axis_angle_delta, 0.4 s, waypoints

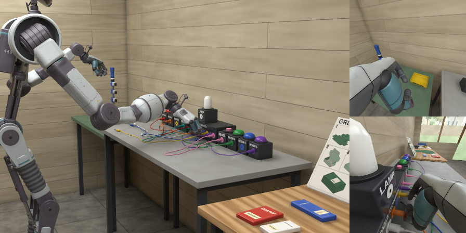R 842 -306 37, 47 -9 -88, -11 -99 4, 4, tips 22 42 131, 26 78 135, 9 55 88. L 594 554 302, 30 -36 -88, -76 -64 0, 10, tips 24 -37 133, 26 -80 135, 9 -54 93. Base. Camera -359 -2345 553, 45 87 -17, 89 -46 -1

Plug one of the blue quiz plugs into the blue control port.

right position: 0.2 0.1 -0.3; rotation: -0.31 0.66 -0.68 0.3; gripper: 1.6; thumb: 0.4 -1.0 0.3; index: -0.1 0.4 0.1; middle: 0.0 -0.1 0.5
left position: 0.1 0.0 -0.1; rotation: 0.25 0.85 0.47 0.1; gripper: 1.0; thumb: 0.0 0.1 0.0; index: 0.0 -0.1 0.0; middle: -0.1 -0.1 0.0
base: 0.0 0.0 0.0
